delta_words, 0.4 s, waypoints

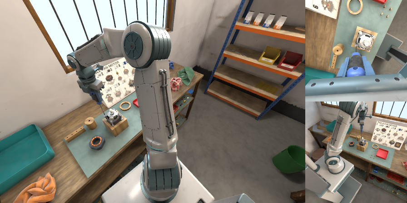R -299 480 473, 0 100 0, 94 0 -33, 31. Base. Camera 780, 0 73 68, 100 0 0

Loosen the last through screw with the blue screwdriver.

R right 1 cw 49 close 31 B500500500
